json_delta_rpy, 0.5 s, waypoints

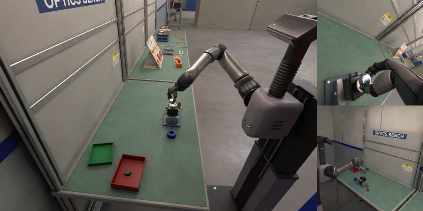R 475 -226 163, 0 0 -100, 48 -87 0, 25, tips 13 20 104, 20 57 105, 5 57 105, -8 36 47. Base. Camera 556 649 710, 0 -83 -56, -100 -2 3

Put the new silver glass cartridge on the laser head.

{"arm": {"position": {"x": 0.4, "y": 0.7, "z": 0.0}, "rotation": {"roll": -0.3, "pitch": 0.4, "yaw": -0.6}, "grip": 0.13, "thumb": {"thumb_x": 2.0, "thumb_y": 21.9, "thumb_z": -6.6}, "index": {"index_x": -1.2, "index_y": -10.3, "index_z": -2.9}, "middle": {"middle_x": -0.3, "middle_y": -11.7, "middle_z": -4.2}, "ring": {"ring_x": 0.0, "ring_y": -0.9, "ring_z": 0.8}}, "base": {"forward": -3.1, "left": 1.0, "turn_left": -1.9}}
